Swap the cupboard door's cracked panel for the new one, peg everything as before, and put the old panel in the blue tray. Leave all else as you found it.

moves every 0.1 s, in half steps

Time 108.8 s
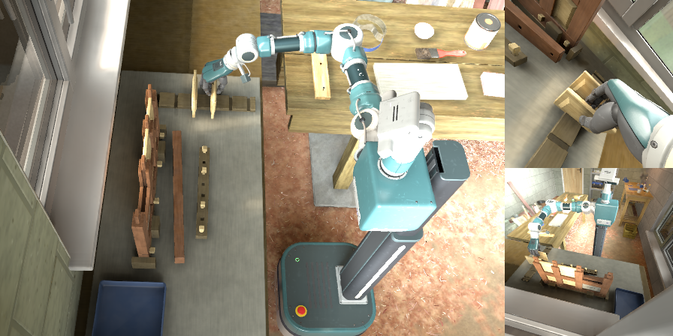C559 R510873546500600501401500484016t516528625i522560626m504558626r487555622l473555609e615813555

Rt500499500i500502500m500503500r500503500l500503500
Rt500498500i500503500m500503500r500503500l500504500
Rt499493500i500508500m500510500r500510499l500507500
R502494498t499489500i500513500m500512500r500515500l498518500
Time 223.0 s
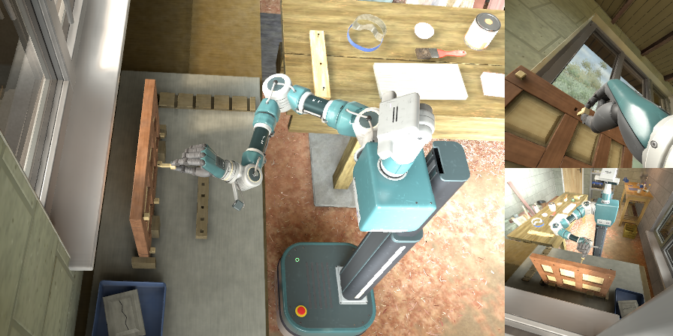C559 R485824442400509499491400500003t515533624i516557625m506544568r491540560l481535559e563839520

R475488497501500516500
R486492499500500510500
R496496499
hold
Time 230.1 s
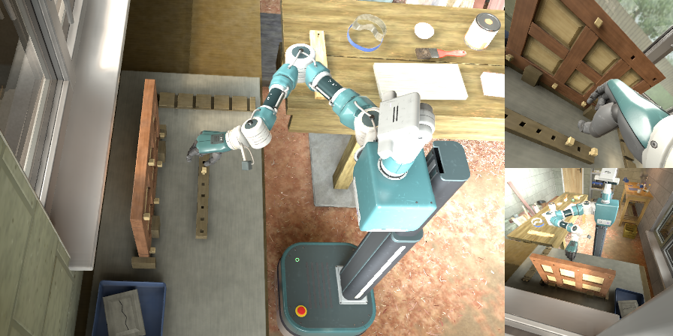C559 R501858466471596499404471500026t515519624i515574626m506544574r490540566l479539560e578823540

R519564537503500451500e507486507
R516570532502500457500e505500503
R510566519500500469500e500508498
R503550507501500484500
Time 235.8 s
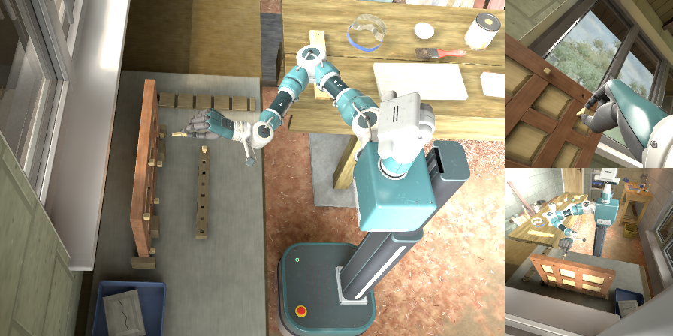C559 R490830475406533499467406500003t515532624i517557626m506544567r490540560l481536558e589830545

R460456501499502549500e467522476
R459470498499500539500
R465480496501500526500
R475488497501500516500
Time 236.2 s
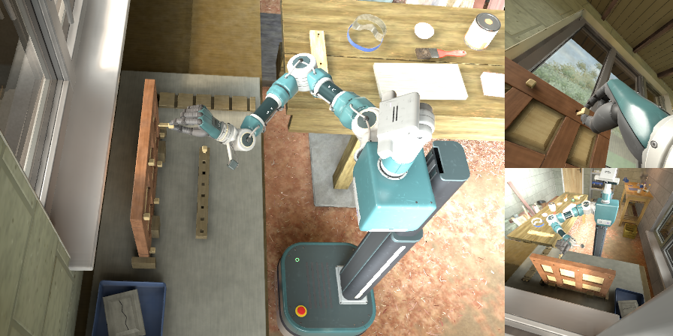C559 R481823475400506499494400500003t515532624i517557626m506544567r490540560l481536558e582834540

R486492499500500510500
R496496499
hold
hold
hold
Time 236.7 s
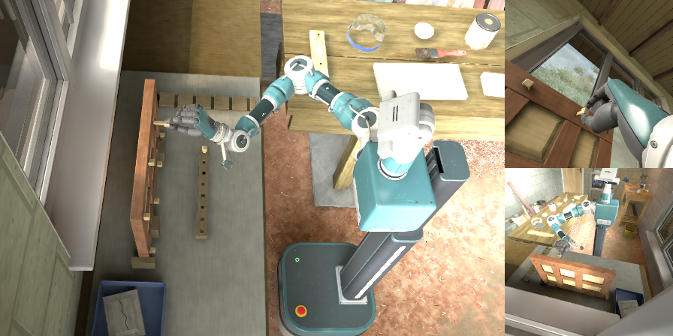C559 R479822475400501499499400500003t515532624i517557626m506544567r490540560l481536558e581835538

hold
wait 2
R502496500494500499500
R500494500489500496500
R500496500489502496500
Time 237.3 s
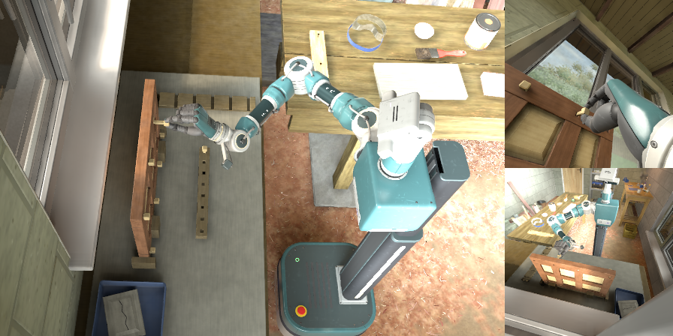C559 R479821475400503499497400505003t515532624i517557626m506544567r490540560l481536558e580836538

R502496500493502495500
R500496498
hold
R498498498
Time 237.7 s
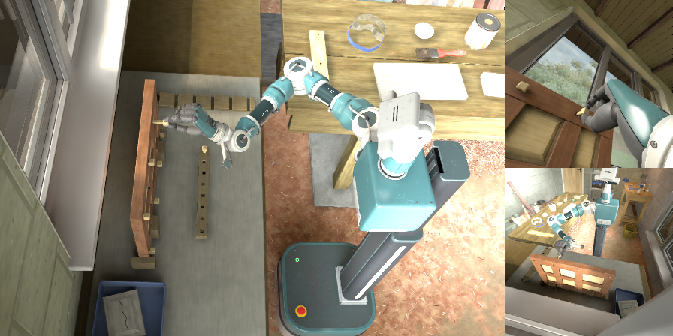C559 R478821476400505499495400507003t515532624i517557626m506544567r490540560l481536558e580836537

R496498499
R495498497
R495498497
hold
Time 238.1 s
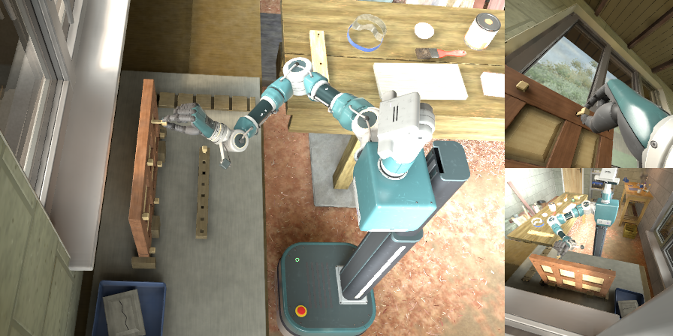C559 R477821476400505499495400507003t514532624i517557626m506544567r490540560l481536558e579836537

R500500498
hold
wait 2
R495498497
R487498496500500498500
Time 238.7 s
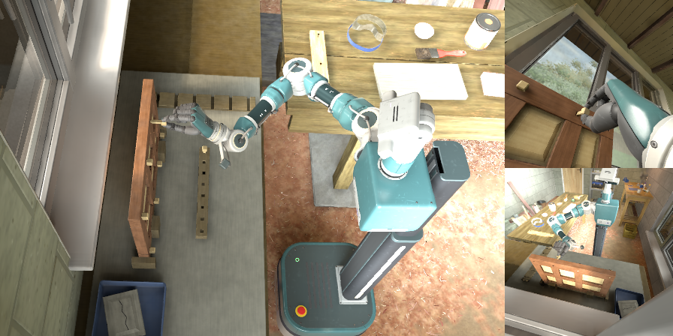C559 R477821476400505499495400507003t514532624i517557626m506544567r490540560l481536558e579836537

R481496497
R479498498500500498500
R473500499
R469500498
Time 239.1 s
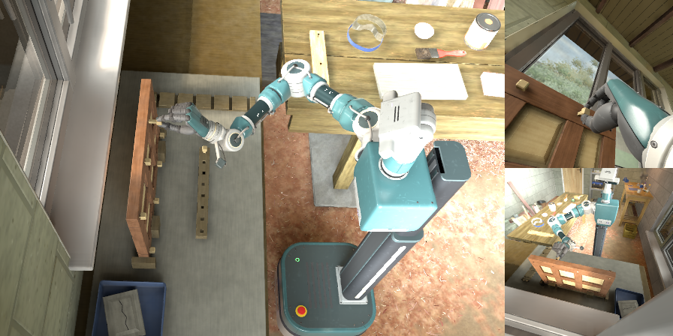C559 R472821476400506499494400508003t514532624i517557626m506544567r490540560l481536558e577837535

R469500498e484494491
R471498499500500498500
R477498498
R484498499
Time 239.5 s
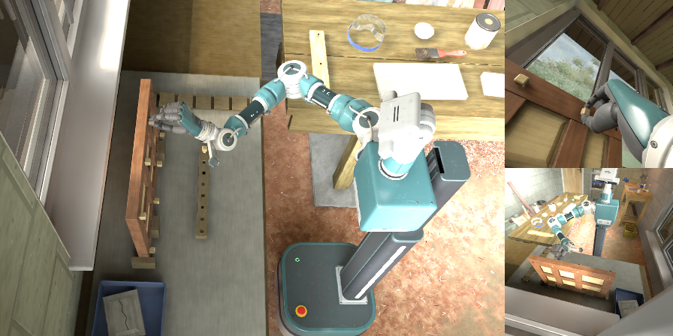C559 R467821476400507499493401508003t514532624i517556626m506544567r490540560l481536558e574836533

R489500498
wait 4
Rt502514496i502485495l500499501
R491500498t501500500i500499500l500501500
Rt500499500i500501500l500501500
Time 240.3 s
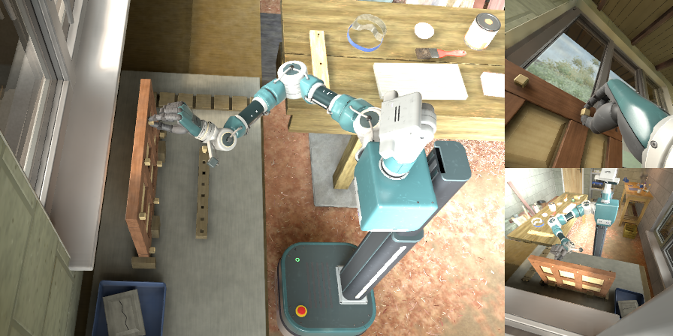C559 R467820475400507499493401508006t513530624i517556626m506544567r490540560l480536558e574836533

Rt500499500i500502500l501500500
Rt500500499i500504500
Rt500499499i499505500l501500500
Rt501493500i499515501m500500502r500500502l500501501
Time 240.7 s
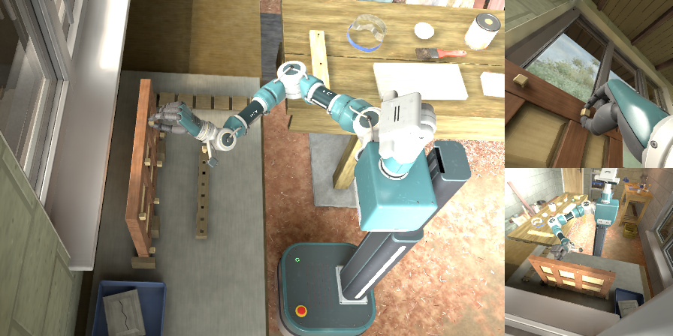C559 R467820475400506499494401508008t513528624i517557624m506544567r490540560l480536558e574836533

R493502497t502486500i499523500l500501500
R498502498t502486500i498526500m500500502l500501500
R504498499t502489501i498524501m500500502r500500502l500501500
R508500499t501491501i498513500m500500505r500500502l500501500
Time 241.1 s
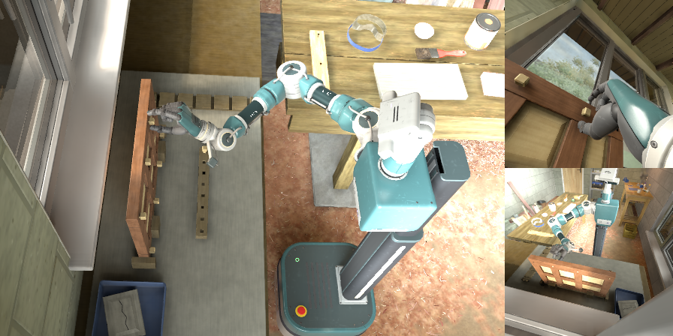C559 R467821475400507499493401508033t515516624i515583624m506544570r490540562l479537559e574836533

R516500499i500496501m500500505r500500502
R528498499i500491501r500500502l500501501
R542498498500500498500t500500501r500500502
R562504493502498487500t500504500r500500502
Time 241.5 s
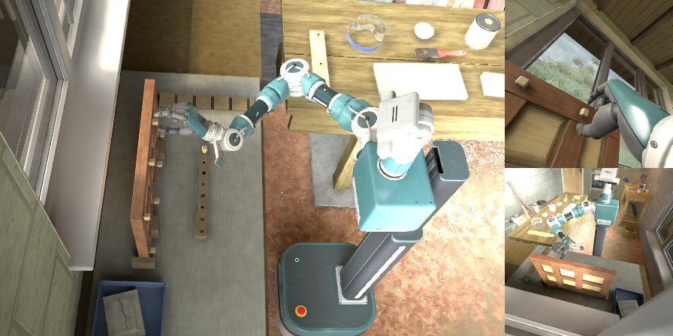C559 R474821475400509499491401508033t516512625i515576625m506544574r490540565l479538560e577836535

R575514490501498473500t499507500i500498500e544476539
R573526497501498459500e547464542
R558536503503496451500
R541546513504496446500t500502500
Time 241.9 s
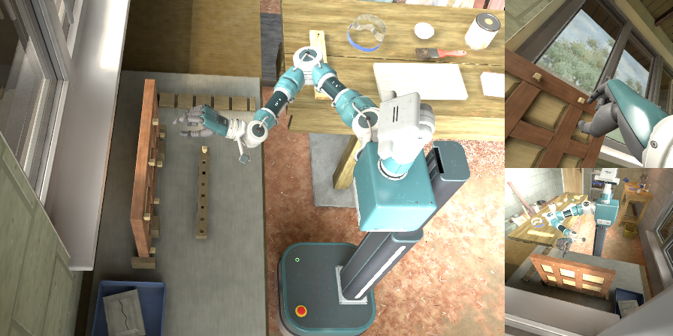C559 R488829476408539497461408506026t515518624i515574625m506544574r490540566l479539560e586830544

R530552521504498446500
R525554526504498446500
R524554528502498447500
R525554526502498447500
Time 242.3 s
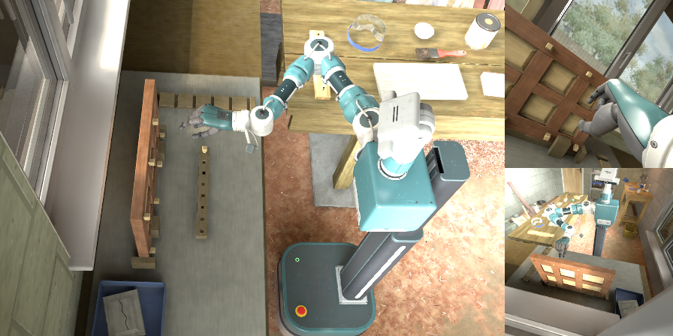C559 R493842482430571497429430504025t515519624i515574625m506544574r490540566l479539560e594822549

R525554526504498446500
R523556526504498446500
R523556526504498446500
R523558526502498445500e496480499
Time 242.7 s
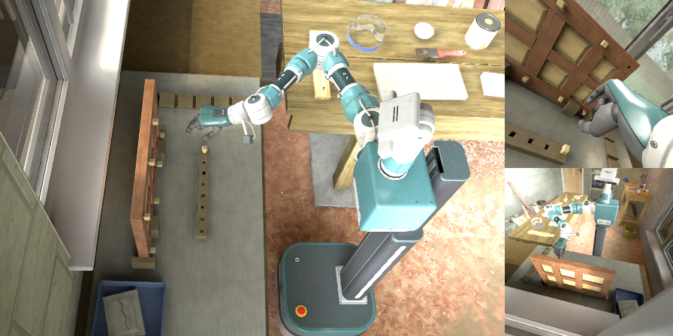C559 R500855488462593499407462501025t515519624i515574625m506544574r490540566l479539560e596818550

R523558524502498447500
R520566521503498451500
R517574515502498457500
R510564510503500471500
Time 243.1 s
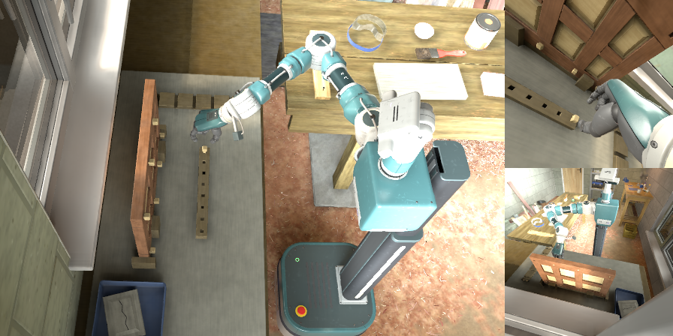C559 R504870492495600500400495500025t515519624i515574625m506544574r490540566l479539560e593817549

R505548503501500484500
R504530499
R502518498500500498500
R502506498
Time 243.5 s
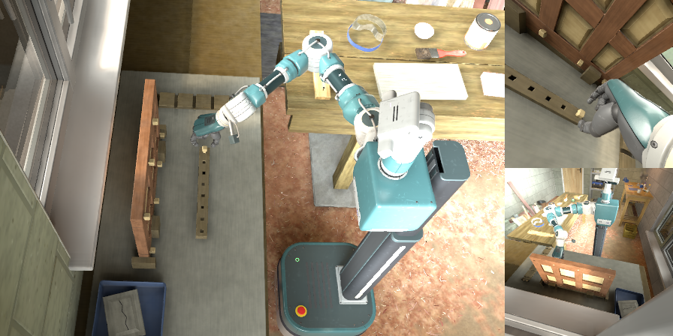C559 R505876493500600500400500499025t515519624i515574625m506544574r490540566l479539560e591819548

hold
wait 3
R502508500502500500500t500505500i500495500
R502518500
R502522500t500505500i500495500
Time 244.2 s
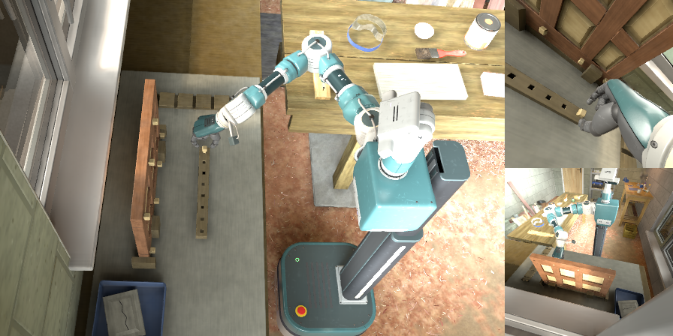C559 R505878493501600501400501499020t515522625i515571625m507544574r490540566l479539560e591819548

R502520500t500505500i500495500
R504514499t500504500i500495500
R504508497t500505500i500495500
Rt500505500i500494500
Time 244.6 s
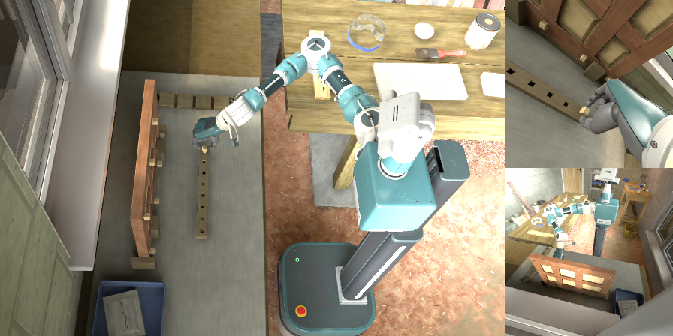C559 R505881493500600501400500500012t515528625i515565626m507544574r490540566l479539560e591820548

R502500498t500505500i501494500
Rt500505500i501494500
Rt500505500i501494500
Rt500505499i500495499
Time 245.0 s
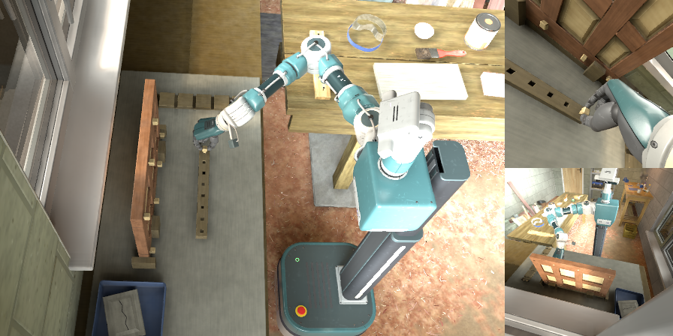C559 R505881493500600501400500499005t515532625i516560626m507544574r490540566l479539560e591821548

Rt501515495i502485494m500500498r500501498l500501498
Rt503525490i505476489m500500497r500500497l501500497
Rt503528488i505473487m500500497r500500497l501500497
Rt503528488i505472487m500500497r500500497l501500497
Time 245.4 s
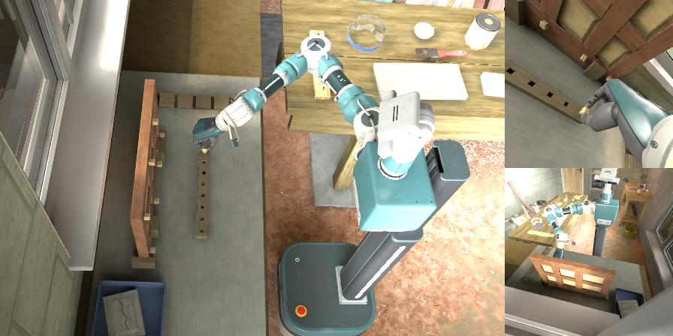C559 R505881493500600501400500499003t515534624i516559625m507544571r490540563l479539557e591821548

Rm500500497r500500497
Rm500500497r500500497l500500498
Rm500500497r500500497l500500498
Rl502498502
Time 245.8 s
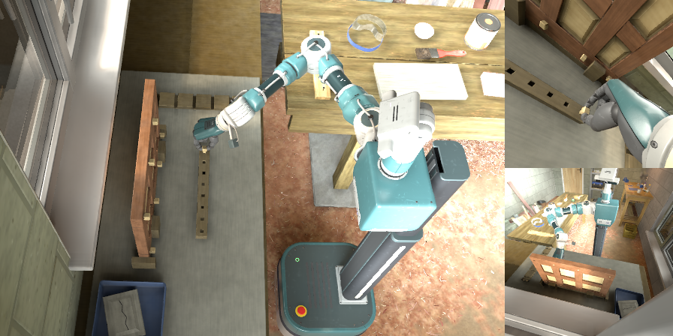C559 R505881493500600501400500500002t515535624i517559626m507544568r490540559l479539554e591821548

Ri504471486m500500498
hold
Rl501499503
Rl501499503
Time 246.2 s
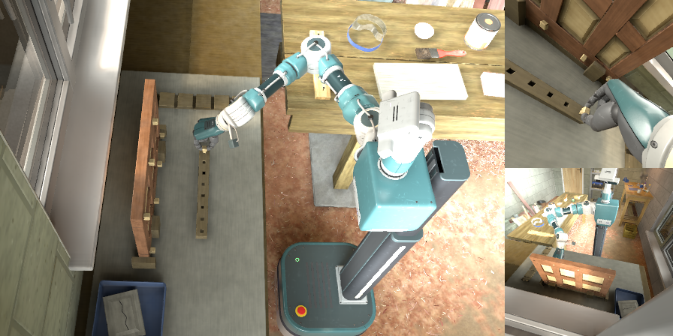C559 R505881493500600501400500499002t515535624i516559626m507544566r491540559l481537557e591821548

hold
hold
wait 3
R502482498
R502464498
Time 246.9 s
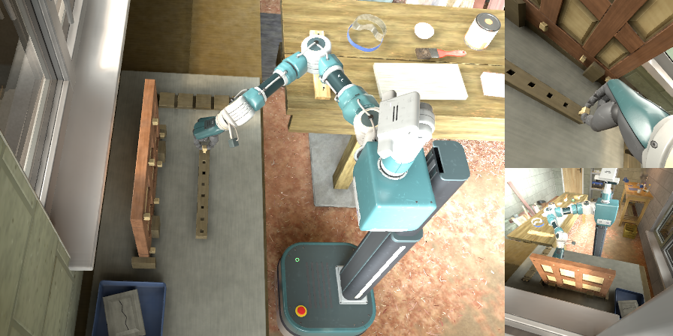C559 R505880493500600501400500499002t515535624i516559626m507544566r491540559l481536559e591820548

R504450499500500508500
R506446499500500520500
R506438501500500535500
R502428502501500547500
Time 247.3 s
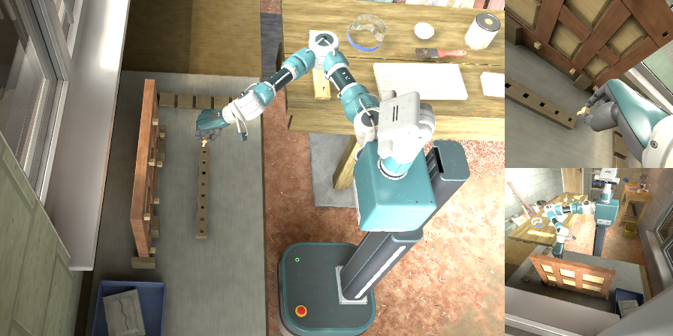C559 R504867494482598501402482499002t515535624i516559626m507544566r491540559l481536559e596818550

R495428505500500553500
R487434508498500555500
R484438513498500555500
R482440514500500555500
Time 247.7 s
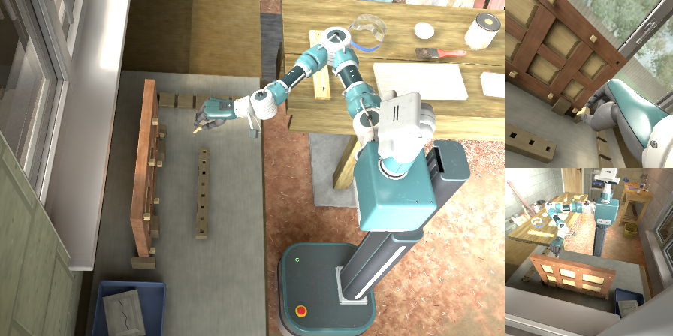C559 R500852496445583500417445500002t515535624i516559626m507544566r491540559l481536559e606816553

R482440514500500555500
R480442514498500555500
R478442514498500555500
R478442514500498555500
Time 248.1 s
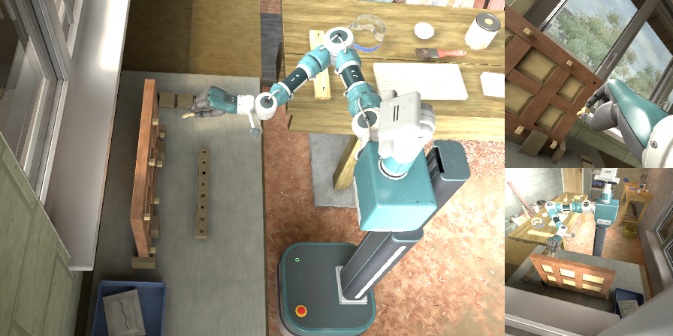C559 R494839500417556500444417500002t515535624i516559626m507544566r491540559l481536559e609816554

R478442512500500555500e485510497
R476442513500500555500
R467446510500500553500
R461458507499500549500
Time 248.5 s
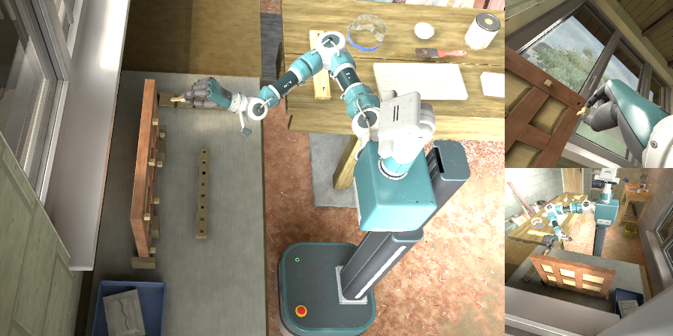C559 R489827502403524500476403500002t514535624i516559626m507544566r491540559l481536559e604820552

R460470501499500539500
R463480499499500527500
R475488499501500516500
R487492498500500510500
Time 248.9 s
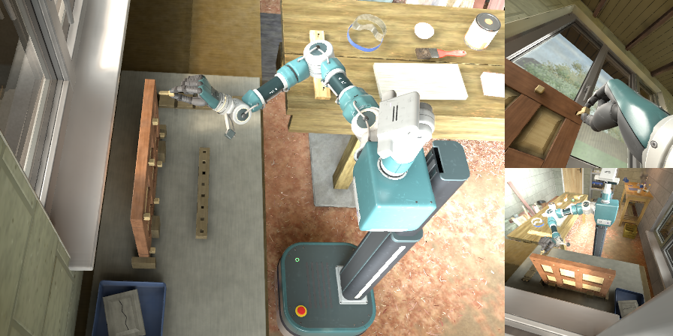C559 R480822503400503499497400500002t514535624i516559626m507544566r491540559l481536559e595826548

R496494499
R499498496500500502500
hold
hold
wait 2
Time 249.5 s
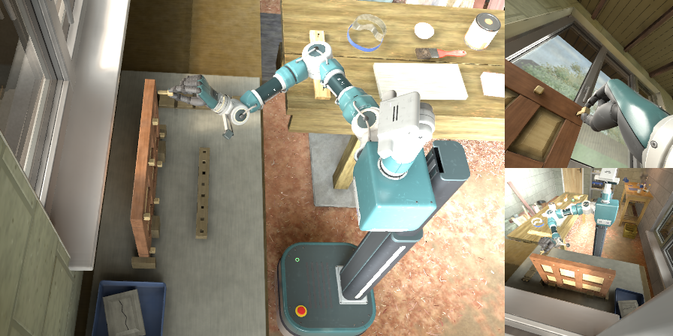C559 R479822503400501499499400500002t514535624i516559626m507544566r491540559l481536559e594827548

hold
R502496500494502501500
R500496502489502504500
R500496500489500504500
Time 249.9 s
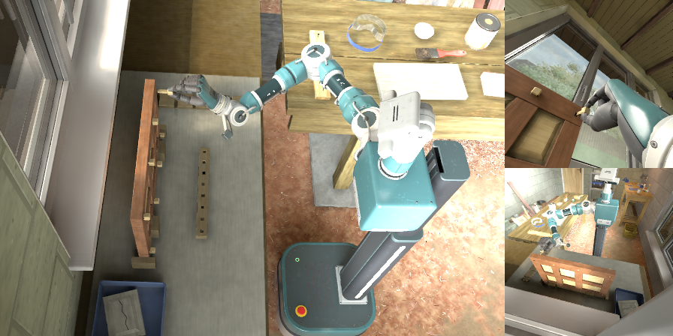C559 R479821503400500500500400504002t514535624i516559626m507544566r491540559l481536559e593828547

R500498500493500503500
R498498498
R495498497
R493498497
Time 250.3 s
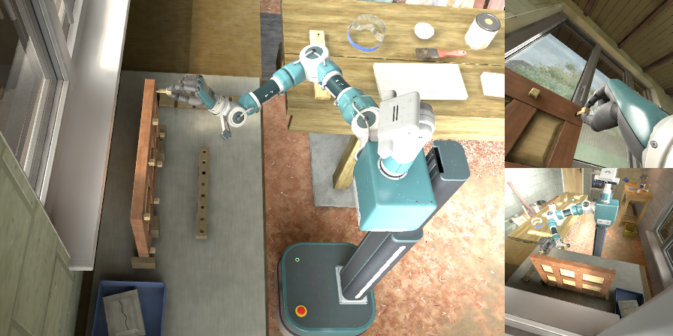C559 R478821503400498500502400508002t514535624i516559626m507544566r491540559l481536559e592829546

R495498497
R496498499
R496498499
hold
